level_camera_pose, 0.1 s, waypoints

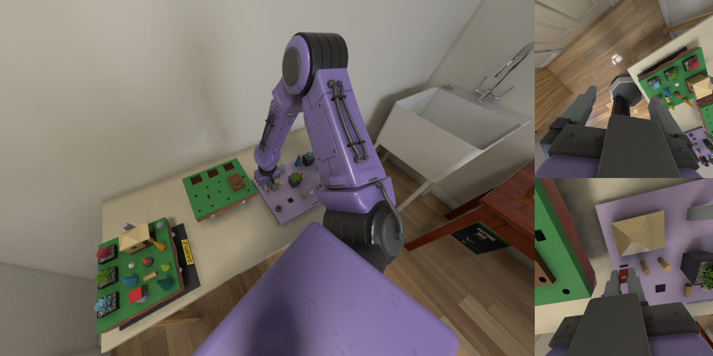R -1 653 437, 0 100 0, 88 0 48, 17. L -523 377 -106, 0 100 0, 26 0 97, 94. Base. Head -45 53. Camera 718, 0 80 60, 100 0 0
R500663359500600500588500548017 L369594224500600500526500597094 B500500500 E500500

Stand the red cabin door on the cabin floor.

R496649359500600500588500548000 B499500500 E504500
